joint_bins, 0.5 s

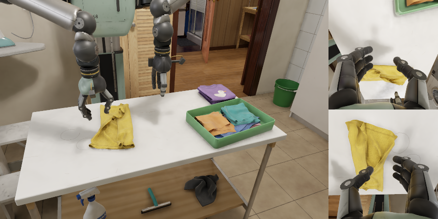R joints 103 22 -116 87 -67 14 -114, 578 -122 911, -1 4 -100, -2 -100 -4, 46, tips 0 -33 145, 23 31 147, 0 31 147, -23 31 147. L joints 109 28 -116 101 -70 14 -28, 533 145 946, 0 -1 -100, 99 -16 0, 48, tips 0 34 145, 23 -33 147, 0 -33 147, -23 -32 147. Torso joints 733. Base. Camera 1362 -164 1374, -80 32 -51, 35 94 3

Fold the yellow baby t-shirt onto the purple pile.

122 115 107 83 138 141 64 92 128 128 128 128 128 128 128 128 128 128 128 128 128 128 128 128 128 128 128 99 128 128 128 128 128 128 128 128 128 128 128 128 128 128 128 128
